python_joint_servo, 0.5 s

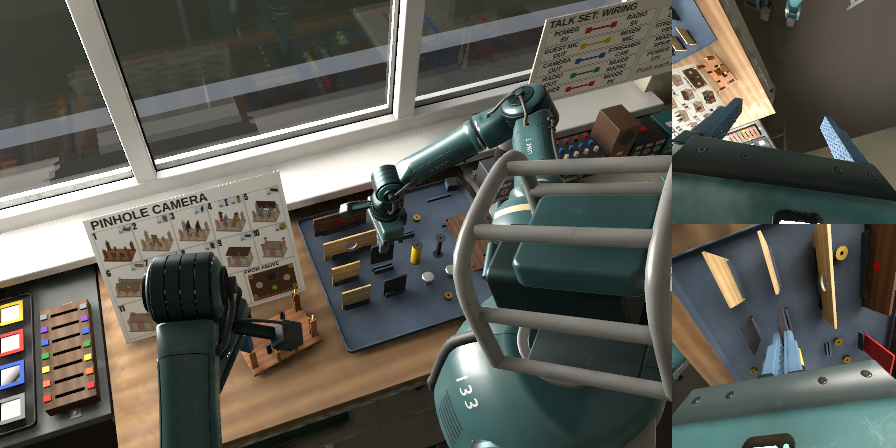R joints 87 86 -121 108 -102 57 -7, 329 -446 112, 1 0 -100, 55 -84 1, 3. L joints 122 34 -79 93 -60 115 -112, 390 146 567, 0 0 -100, 0 100 0, 110. Torso joints 500. Base. Camera 171 393 1226, 19 -60 -77, -96 -28 -2
right.servo_j([1.515, 1.492, -2.107, 1.880, -1.787, 1.002, -0.124])
right.gripper.move(0.003)
left.servo_j([2.121, 0.602, -1.382, 1.628, -1.043, 2.010, -1.949])
left.gripper.move(0.110)
torso.move(0.500)
base.move(0.000, 0.000, 0.000)

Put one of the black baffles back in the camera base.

right.servo_j([1.592, 1.366, -1.964, 2.023, -1.742, 1.231, 0.456])
right.gripper.move(0.000)
